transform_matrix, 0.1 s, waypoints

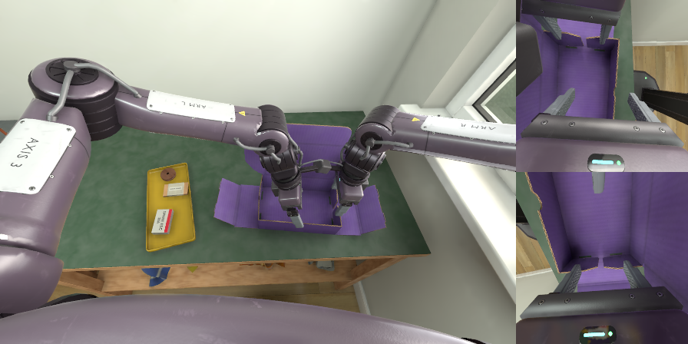R 470 -197 81, 1 0 -100, 100 1 1, 79. L 420 -77 112, -6 -34 -94, -100 0 6, 100. Base. Head 6 54. Camera 127 7 670, 58 6 -81, 10 -100 0
right matrix: -0.014 1.000 0.009 0.470 1.000 0.014 -0.005 -0.197 -0.005 0.009 -1.000 0.081; gripper: 0.079
left matrix: 0.017 -0.998 -0.061 0.420 -0.941 0.005 -0.340 -0.077 0.339 0.063 -0.939 0.112; gripper: 0.100
base: 0.000 0.000 0.000
head: 0.098 0.948

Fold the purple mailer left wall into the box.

right matrix: -0.014 1.000 -0.008 0.464 1.000 0.013 -0.002 -0.199 -0.002 -0.008 -1.000 0.065; gripper: 0.082
left matrix: 0.021 -0.998 -0.062 0.420 -0.941 0.001 -0.339 -0.077 0.338 0.066 -0.939 0.111
head: 0.087 0.951
